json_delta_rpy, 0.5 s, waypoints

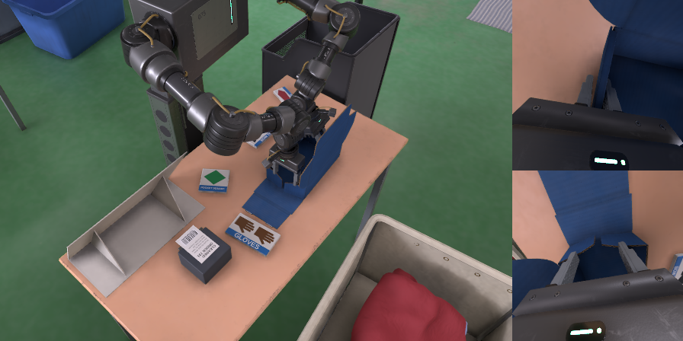R 496 -137 82, 1 0 -100, -100 4 -1, 73. L 514 112 30, 50 4 -87, -3 -100 -6, 18. Base. Camera 935 -927 1252, -36 51 -78, 82 57 -1

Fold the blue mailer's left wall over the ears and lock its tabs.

{"right": {"position": {"x": -2.0, "y": -0.6, "z": -12.2}, "rotation": {"roll": -0.1, "pitch": 0.5, "yaw": 0.1}, "grip": 0.68}, "left": {"position": {"x": 2.9, "y": 3.4, "z": -26.0}, "rotation": {"roll": 0.2, "pitch": -1.1, "yaw": 0.1}}, "base": {"forward": 0.1, "left": 0.0, "turn_left": 0.0}}
